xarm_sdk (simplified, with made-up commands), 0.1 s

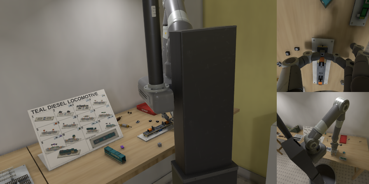R 369 -39 43, 1 1 -100, -91 -42 -1, 9, tips 0 -19 158, 30 95 176, 0 13 160, -30 95 177. Base. Camera -765 371 596, 94 -20 -29, -23 -97 -9
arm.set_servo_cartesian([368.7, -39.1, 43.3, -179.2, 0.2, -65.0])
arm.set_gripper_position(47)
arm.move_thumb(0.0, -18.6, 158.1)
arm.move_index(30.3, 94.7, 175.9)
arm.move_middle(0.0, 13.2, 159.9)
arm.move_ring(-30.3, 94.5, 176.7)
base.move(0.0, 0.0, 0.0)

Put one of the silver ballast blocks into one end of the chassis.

arm.set_servo_cartesian([368.8, -39.1, 43.3, -179.2, 0.2, -65.0])
arm.set_gripper_position(29)
arm.move_thumb(0.0, -18.6, 159.1)
arm.move_index(30.3, 95.3, 176.6)
arm.move_middle(0.0, 12.2, 160.0)
arm.move_ring(-30.3, 94.4, 176.7)
